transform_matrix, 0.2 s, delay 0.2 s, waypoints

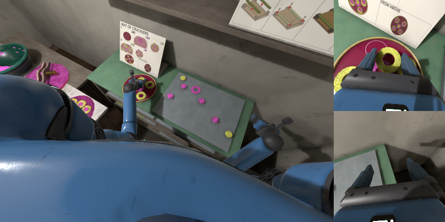R 443 -460 160, 73 -34 -59, -43 -91 0, 94. L 618 368 61, 81 11 -57, 13 -99 0, 68. Camera 89 16 772, 41 11 -91, 25 -97 0
right matrix: 0.533 -0.425 0.732 0.443 -0.250 -0.905 -0.344 -0.460 0.808 0.000 -0.589 0.160; gripper: 0.094
left matrix: 0.564 0.131 0.815 0.618 0.078 -0.991 0.106 0.368 0.822 0.003 -0.570 0.061; gripper: 0.068

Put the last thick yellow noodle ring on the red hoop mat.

right matrix: 0.533 -0.424 0.732 0.443 -0.249 -0.906 -0.343 -0.459 0.808 0.000 -0.589 0.160
left matrix: 0.566 0.141 0.813 0.617 0.081 -0.990 0.115 0.373 0.821 0.001 -0.571 0.059
